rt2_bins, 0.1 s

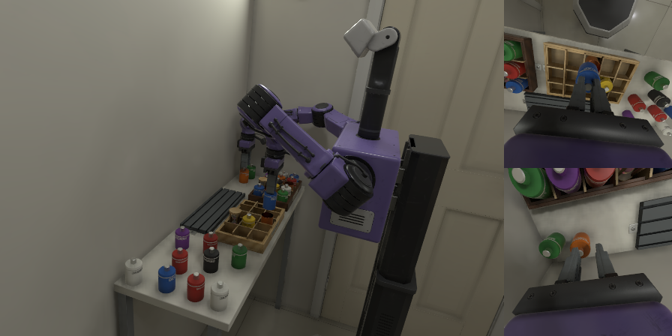R 581 -435 97, -1 0 -100, -3 100 1, 30. L 342 -78 165, 0 1 -100, -3 100 1, 15. Base. Camera 38 1038 677, 31 -88 -36, -93 -36 9

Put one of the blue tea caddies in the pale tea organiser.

0 129 126 128 128 128 128 174 129 110 124 128 128 128 231 128 128 128
